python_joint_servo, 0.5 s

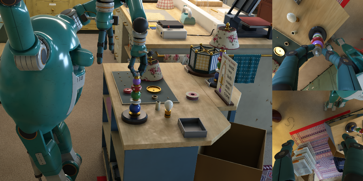R joints 14 147 13 103 -31 90 112, 308 -314 1248, 0 0 -100, 0 100 0, 126, tips 0 -75 146, 12 74 147, -12 74 147. L joints 118 56 -100 114 -70 70 -53, 391 107 1013, 0 0 -100, -61 -79 0, 17, tips 0 19 145, 12 -15 146, -12 -16 146. Torso joints 483. Base. Camera 530 -1464 1651, -8 90 -42, 99 12 6
right.servo_j([0.236, 2.568, 0.227, 1.804, -0.536, 1.578, 1.955])
right.gripper.move(0.126)
right.move_thumb(0.000, -0.075, 0.146)
right.move_index(0.012, 0.074, 0.147)
right.move_middle(-0.012, 0.074, 0.147)
left.servo_j([2.052, 0.985, -1.737, 1.987, -1.222, 1.230, -0.929])
left.gripper.move(0.017)
left.move_thumb(0.000, 0.019, 0.145)
left.move_index(0.012, -0.015, 0.146)
left.move_middle(-0.012, -0.016, 0.146)
torso.move(0.483)
base.move(0.000, 0.000, 0.000)

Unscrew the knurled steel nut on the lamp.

right.servo_j([0.237, 2.567, 0.226, 1.804, -0.537, 1.578, 1.954])
left.servo_j([2.164, 0.960, -1.879, 1.979, -1.148, 1.137, 0.195])
left.gripper.move(0.002)
left.move_thumb(0.000, 0.003, 0.138)
left.move_index(0.012, -0.001, 0.141)
left.move_middle(-0.012, -0.004, 0.141)
